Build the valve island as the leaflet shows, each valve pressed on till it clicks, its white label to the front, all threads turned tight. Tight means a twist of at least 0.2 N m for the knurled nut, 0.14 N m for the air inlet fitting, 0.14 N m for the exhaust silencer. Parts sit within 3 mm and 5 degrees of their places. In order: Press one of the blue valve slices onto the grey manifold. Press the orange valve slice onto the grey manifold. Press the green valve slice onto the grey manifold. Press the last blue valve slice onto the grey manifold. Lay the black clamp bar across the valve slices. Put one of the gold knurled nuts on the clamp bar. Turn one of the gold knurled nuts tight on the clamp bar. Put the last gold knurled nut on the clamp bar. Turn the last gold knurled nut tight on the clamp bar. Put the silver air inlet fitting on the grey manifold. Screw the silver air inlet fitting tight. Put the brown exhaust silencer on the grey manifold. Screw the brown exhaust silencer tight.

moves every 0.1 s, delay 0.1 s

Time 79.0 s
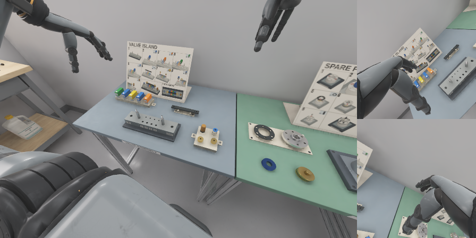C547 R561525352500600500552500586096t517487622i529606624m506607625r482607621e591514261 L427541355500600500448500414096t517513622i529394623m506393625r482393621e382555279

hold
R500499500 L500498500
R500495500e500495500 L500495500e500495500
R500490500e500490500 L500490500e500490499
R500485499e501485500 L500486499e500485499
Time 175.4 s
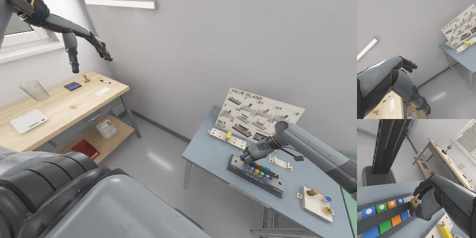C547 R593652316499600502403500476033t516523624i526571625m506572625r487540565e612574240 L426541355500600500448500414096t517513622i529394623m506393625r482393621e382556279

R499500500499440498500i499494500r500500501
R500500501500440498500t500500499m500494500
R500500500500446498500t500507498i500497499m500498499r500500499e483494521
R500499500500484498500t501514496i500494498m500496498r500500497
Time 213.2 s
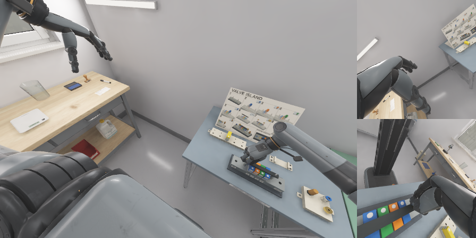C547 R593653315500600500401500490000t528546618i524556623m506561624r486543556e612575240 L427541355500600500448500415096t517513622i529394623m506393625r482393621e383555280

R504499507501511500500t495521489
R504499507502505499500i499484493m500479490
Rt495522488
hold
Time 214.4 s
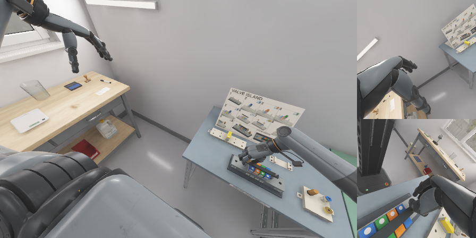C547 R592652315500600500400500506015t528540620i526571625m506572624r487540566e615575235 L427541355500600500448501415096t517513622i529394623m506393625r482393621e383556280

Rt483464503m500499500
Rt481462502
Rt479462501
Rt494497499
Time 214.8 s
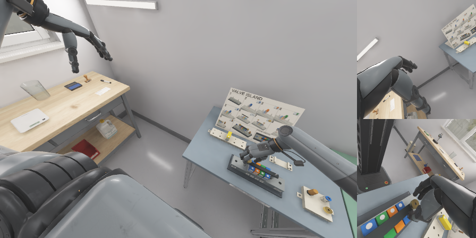C547 R594652316501600501400501507048t513507623i526571625m506571624r487540566e615575235 L427541355500600500448500415096t517513622i529394623m506393625r482393621e382556280

Rt505516501
R498498498500500500500t508519501
Rt506513500
Rt503506500
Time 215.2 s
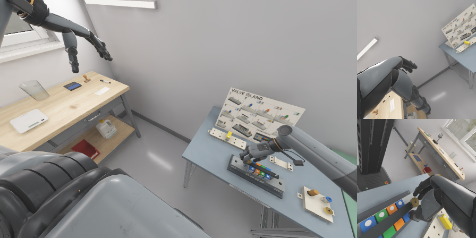C547 R594652316500600501400500506037t515518624i526571625m506571624r487540566e614575235 L427541355500600500448500415096t517513622i529394623m506393625r482393621e383555279

R502501501500494500500
R501501501500476500500
R499500501500460499500
R498500501500453499500
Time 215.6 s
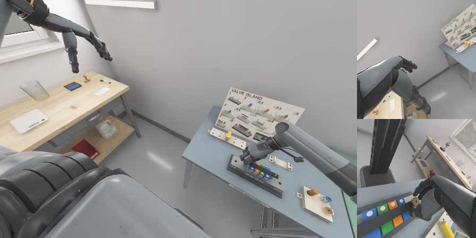C547 R593652316500600501401500483033t517522624i526571625m506571624r487540566e611575239 L426541355500600500448500415096t517513622i529394623m506393625r482393621e382555279

R499500500499452499500e476495538
R499499500499452499500
R500499500499452499500
R500500500499452499500
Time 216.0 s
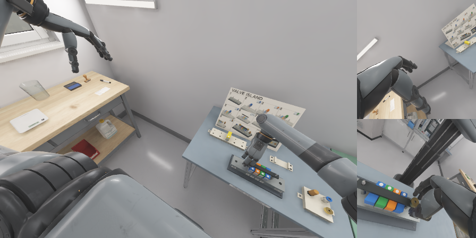C547 R593652316500600501436501424033t517522624i526571625m506571624r487540566e603574253 L427541355500600500448500414096t517513622i529394623m506393625r482393621e382555279

R500500500500458498500
R500499500500475499500
Re499496503
hold
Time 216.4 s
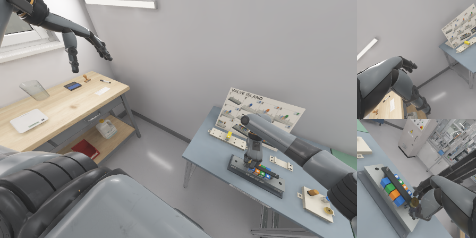C547 R593652316500600501478501402033t517522624i526571625m506571624r487540566e598574259 L427541355500600500448500415096t517513622i529394623m506393625r482393621e382555279

hold
R500501499500502499500t500503500i500496500m500496500
R500501499500504499500t500504500i500495500m500495500
R500501500500503500500t500505500i500495500m500495500
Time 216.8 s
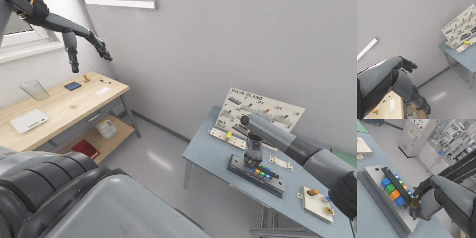C547 R593652316501600501477501403030t517523624i526569625m506569625r487540566e598573259 L426541355500600500448500415096t517513622i529394623m506393625r482393621e382555279

Rt500504500i500495500m500495500
R500500500t500504500i500495500m500495500
Rt500504500i500500499m500495500
Rt500501500i500498500m500499500
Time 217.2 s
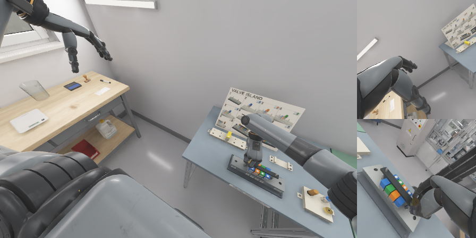C547 R593652316501600501475501403021t517527624i525565625m506563625r487540566e598573259 L427541355500600500448500415096t517513622i529394623m506393625r482393621e382555279

Rt501515496i499491498m500494497r500501499
Rt503526491i499485496m500489495r500500497
Rt503526490i499485495m500488494
Rt503527490i499484495m500487494r500500497
Rr500500497
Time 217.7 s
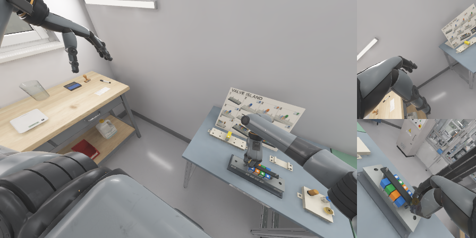C547 R593652316501600501475501403017t517530623i525564625m506562624r487540564e598573259 L426541355500600500448500415096t517513622i529394623m506393625r482393621e382555279

R500499499500501500500r500500497
R500500500500507500500r500500497
R500500500500514500500
R500499500500517500500r500501497
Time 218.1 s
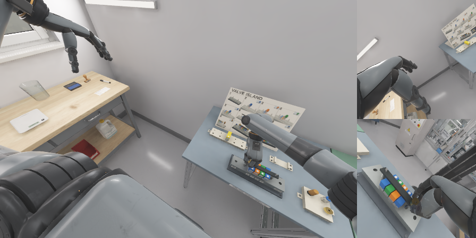C547 R594652316501600501471501404017t516530623i525564625m506562624r487540560e598573259 L426541355500600500448500415096t517513622i529394623m506393625r482393621e382555279

R500500500500517501500t506530488i499483494m500486494
R499500500500511501500t508534486i498482493m500484493
Rt510537483i498480492m500482491r500501499
hold
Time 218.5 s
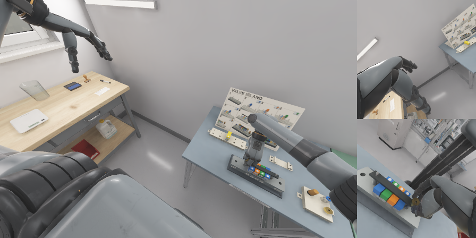C547 R593652316501600500451500413016t513530623i525563625m506562624r487541558e599574258 L426541355500600500448500415096t517513622i529394623m506393625r482393621e382555279

Rt511537483r500501499
R500499500501501500500r500501499
R500499500501507500500
R500500500500514500500
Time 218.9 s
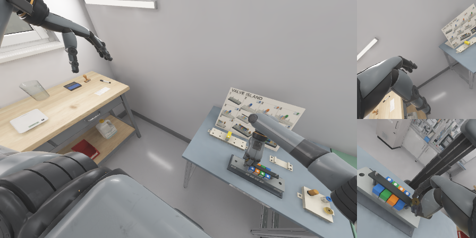C547 R594652316501600501450501414016t513530623i525563625m506562624r486543556e599574257 L426541355500600500448500415096t517513622i529394623m506393625r482393621e382555279

R500500500500518500500
R500499500500517500500t513537482
R501499500500511500500e505498495
hold
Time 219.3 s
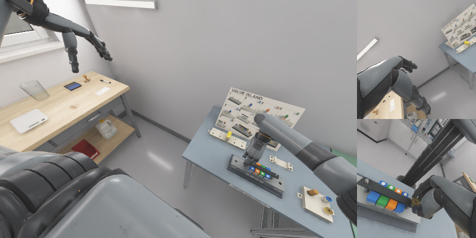C547 R593652316501600500432501427016t511530623i525562624m506562624r486543556e601575255 L426541355500600500448500415096t517513622i529394623m506393625r482393621e382555279

Rt516537482
hold
Rt513528490i499485495m500486494
Rt504510497i500495498m500495498
R501500499t499500500i500500499m500501500
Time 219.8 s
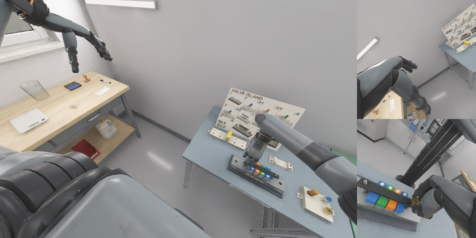C547 R594652316501600500431501428016t512530623i525563625m506562624r486543556e602574255 L427541355500600500448500415096t517513622i529394623m506393625r482393621e382555279

Rt500499500i500501500m500501500
Rt501499500i500502500m500501500
Rt501498500i500502500m500502500
R500500500500501500500t502494500i500505500m500505500r500499502
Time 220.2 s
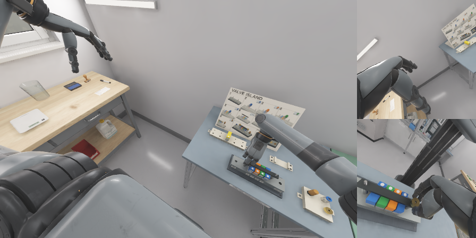C547 R594652316501600500430501428021t510528623i525565625m506565625r486543556e602574254 L426541355500600500448500415096t517513622i529394623m506393625r482393621e382555279

Rt504491500i501508500m500510499r500499505
Rt505494500i501506500m500507500r500497506
Rt504498500m500503500r500498506
Rr500499505
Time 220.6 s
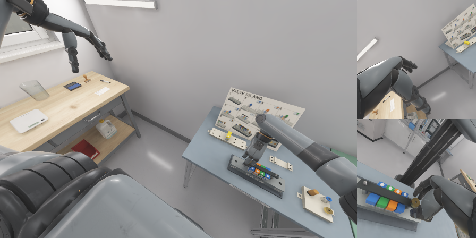C547 R594652316501600500430501429036t514520623i526572625m506573624r487541561e602574254 L426541355500600500448500415096t517513622i529394623m506393625r482393621e382555279

Rm500499500r500500504
hold
hold
R500496500
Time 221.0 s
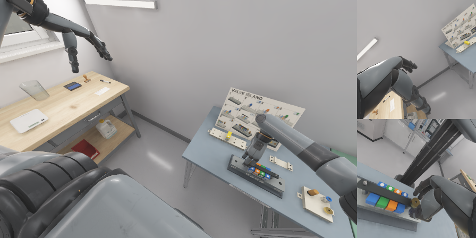C547 R594652316501600500430501429036t516521623i526573625m506573624r487540566e602574254 L426541355500600500448500415096t517513622i529394623m506393625r482393621e382555279

R500492500t501498500i500502500m500502500
R501489499
R501488499
R505488497500504500500
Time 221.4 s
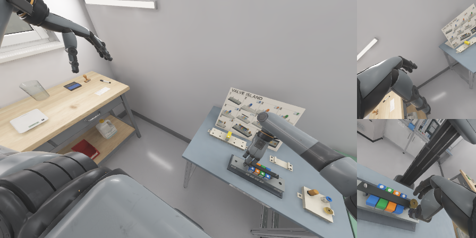C547 R594649316501600500430501429039t517519623i526574625m506574624r487540566e603573253 L426541355500600500448500415096t517513622i529394623m506393625r482393621e382555279

R510489494500508500500
R519492487500515500500
R528496481500521501500e521494471
R538499475500528501500e523494462
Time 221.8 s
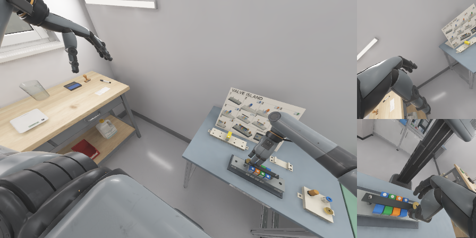C547 R600645312501600500419501441040t517519623i526575625m506575624r487540566e609571248 L427541355500600500448500415096t517513622i529394623m506393625r482393621e382555279

R544500471500534500500e523494454
R549500468500538500500e521493449
R551499466501540501500e518492448
R551499466501540501500e513490449
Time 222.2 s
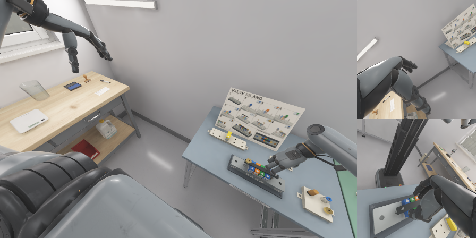C547 R619645299501600500401501489040t517519623i526575625m506575624r487540566e618569229 L426541355500600500448500415096t517513622i529394623m506393625r482393621e382555279

R551500466500540500500e509487453
R551500467500540500500e505486456
R551500466501540500500e503487460
R552501466501540500500e500487464
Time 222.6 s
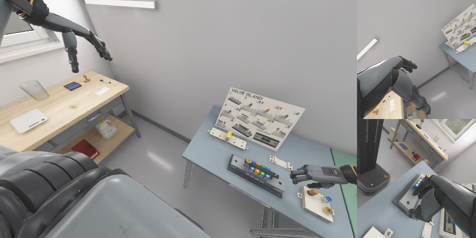C547 R640645285501600500412500547040t517519623i526575625m506575624r487540566e622563209 L426541355500600500448500415096t517513622i529394623m506393625r482393621e382555279

R551504466501540500500e498489468
R547509469501537500500e497494475
R542516472500533500500e497499484
R535522477500527500500e498505493
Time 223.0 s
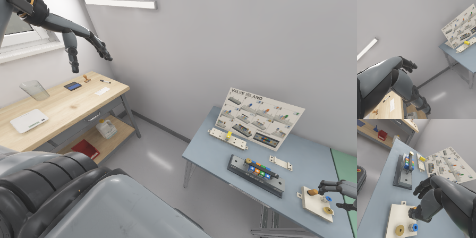C547 R661647271500600501452500588040t517519623i526575625m506575624r487540566e621559196 L426541355500600500448500415096t517513622i529394623m506393625r482393621e382555280

R526526483500520499500
R516527490500513499500
R508525494500507499500
R503518498
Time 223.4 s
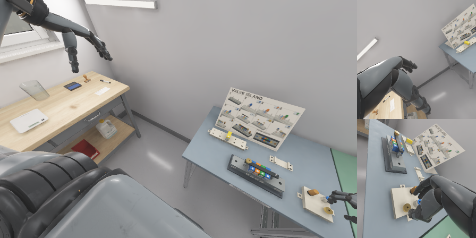C547 R671658264500600501477500597040t517519623i526575625m506575624r487540566e620563195 L426541355500600500448500415096t517513622i529394623m506393625r482393621e382555279

R500511499
R499505500500500500500
hold
hold
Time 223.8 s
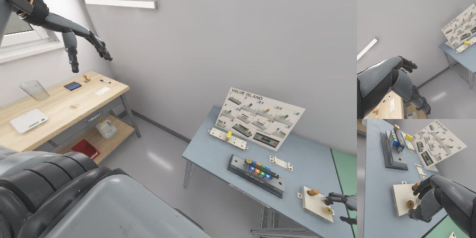C547 R672662264501600501478500598040t517519623i526575625m506575624r487540566e620567196 L426541355500600500448500415096t517513622i529394623m506393625r482393621e382555279

hold
R500501501
R500503501
R500506501
R501508500
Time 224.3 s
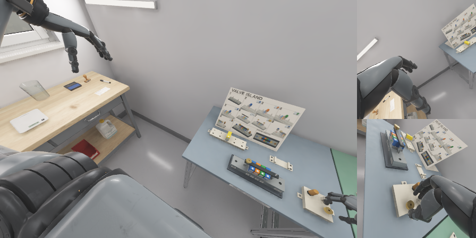C547 R672663264501600501478500598040t517519623i526575625m506575624r487540566e620568197 L426541355500600500448500415096t517513622i529394623m506393625r482393621e382555279

R500510501
R500511501500501500500t500503500i500498500m500497500
R500510501t500505500i500495500m500495500
R501508501
